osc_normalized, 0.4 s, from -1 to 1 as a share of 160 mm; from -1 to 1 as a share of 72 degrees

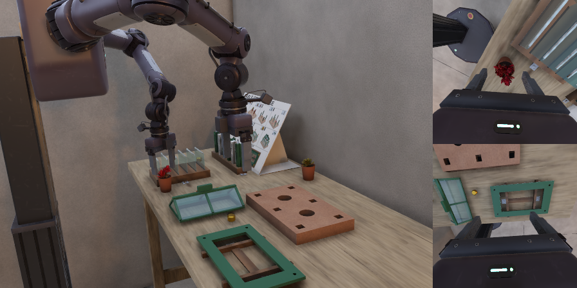R 407 -296 1082, 1 0 -100, 4 -100 0, 110. L 306 187 931, 0 0 -100, 85 53 0, 78. Base. Camera 66 -1199 1391, 30 92 -27, 94 -32 -7

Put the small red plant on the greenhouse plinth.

[0.000, 0.000, 0.000, 0.000, 0.000, 0.000, -1.00, 0.002, -0.003, -0.272, 0.000, 0.000, 0.000, -0.42, 0.000, 0.000, 0.000]
